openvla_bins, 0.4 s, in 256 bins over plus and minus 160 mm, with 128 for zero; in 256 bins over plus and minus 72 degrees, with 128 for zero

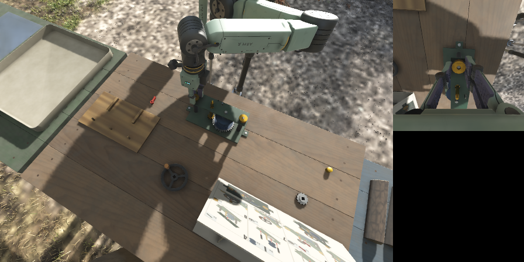R -6 -128 675, 2 42 91, 42 -83 37, 27. Base. Camera 1496, -2 -41 -91

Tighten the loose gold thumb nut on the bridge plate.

128 128 128 130 165 210 1 128 128 128
